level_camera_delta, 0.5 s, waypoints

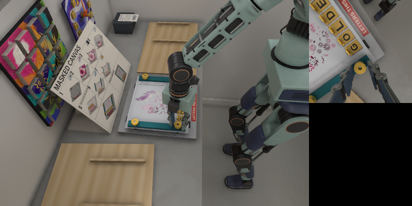R 46 718 466, 0 100 -1, 88 -1 -48, 36. Base. Camera 799, -5 78 62, 100 6 0

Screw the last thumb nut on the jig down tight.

R501501501500407501500 B500500500
